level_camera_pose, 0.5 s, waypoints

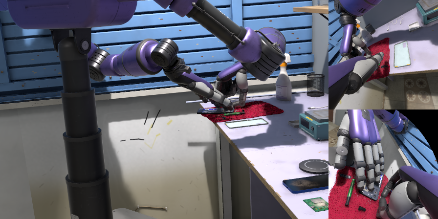R 268 517 1960, -5 100 -5, -94 -3 33, 0, tips 29 72 195, 31 99 198, 12 78 112, -17 74 101, -38 72 92. L 105 521 1768, -5 100 -4, -77 -6 -63, 52, tips 97 -182 130, 47 -251 169, 8 -268 179, -31 -254 171, -70 -215 149. Camera 526, -2 25 97, 100 7 0
R567629740495600495406497533000t500500500i500500500m500500500r500500500l500500500 L526630692495600496423494437052t500500500i500500500m500500500r500500500l500500500

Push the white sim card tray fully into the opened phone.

R567629741495600495405497532000t501503499i500497499r500500499l501500500 L526631692492599494424490436051t501499500m497502502r500501500l499500500
